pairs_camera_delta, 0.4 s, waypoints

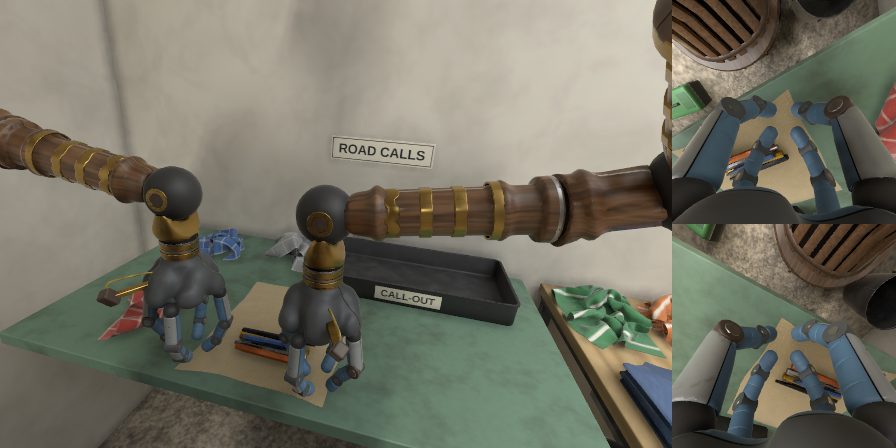R -30 250 558, -6 93 36, -85 -23 47, 33, tips 0 -27 179, 27 0 179, 0 26 179, -27 0 179. L -265 216 612, -6 93 36, -100 -4 -5, 34, tips 0 27 179, 27 0 179, 0 -27 179, -27 0 179. Base. Camera 485, 6 -93 -36

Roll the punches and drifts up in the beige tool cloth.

R: position x=+13 y=-7 z=-9 rotation rx=+0.9 ry=-15.0 rz=-5.9 thumb thumb_x=+0 thumb_y=-1 thumb_z=+1 index index_x=+0 index_y=+0 index_z=+0 middle middle_x=+0 middle_y=+0 middle_z=+1 ring ring_x=+0 ring_y=+0 ring_z=+0 | L: position x=-13 y=-11 z=-3 rotation rx=-0.9 ry=+15.4 rz=+6.0 grip=+1 thumb thumb_x=+0 thumb_y=+0 thumb_z=+0 index index_x=+0 index_y=+1 index_z=+0 middle middle_x=+0 middle_y=+0 middle_z=+0 ring ring_x=+0 ring_y=+0 ring_z=+1 | base forward=+0 left=+0 turn_left=+0.0
